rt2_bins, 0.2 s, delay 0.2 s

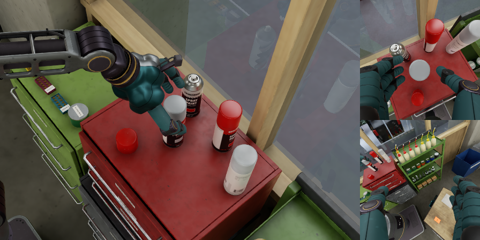R 626 -93 370, 23 76 -60, 87 -44 -23, 202, tips 0 -119 232, 37 116 235, 0 116 235, -37 116 235. L 179 744 187, 20 48 -86, 91 -42 -3, 106, tips 0 68 232, 37 -64 235, 0 -66 234, -37 -64 235. Camera 684 290 1225, -38 36 -85, 64 77 4

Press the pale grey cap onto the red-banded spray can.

0 128 128 128 128 128 128 0 128 128 128 128 128 128 128 128 128 128 128 128 128 128 133 128 128 128 109 128 133 128 128 122 128 128 123 128 128 123 128
